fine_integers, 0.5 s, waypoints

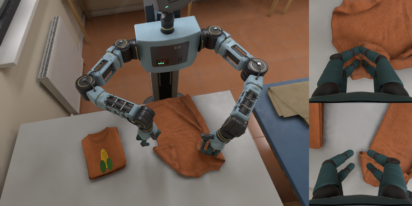R 493 -172 916, -1 0 -100, -50 87 0, 30, tips 19 -23 131, 19 23 131, -19 23 131, -19 -23 131. L 580 91 870, 7 -37 -93, -98 15 -13, 0, tips 19 3 132, 19 -8 132, -19 -8 133, -19 7 133. Base. Camera 829 -141 1753, -53 2 -84, 14 99 -6
49300,-17234,91561,8098,-30286,-26,2967,1888,-2299,13096,1857,2289,13091,-1857,2262,13100,-1857,-2290,13129,57959,9074,86997,18649,-22338,4991,0,1872,287,13162,1857,-834,13171,-1857,-822,13294,-1857,720,13256,0,0,0

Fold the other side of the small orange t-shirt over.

49708,-15475,90742,13633,-28246,-16,2992,1888,-2259,13100,1857,2288,13058,-1857,2259,13068,-1857,-2289,13100,57328,13575,89143,17275,-20696,8191,0,1854,-2637,11063,1857,3236,10058,-1857,3402,9878,-1857,-3375,9831,-13,-10,0
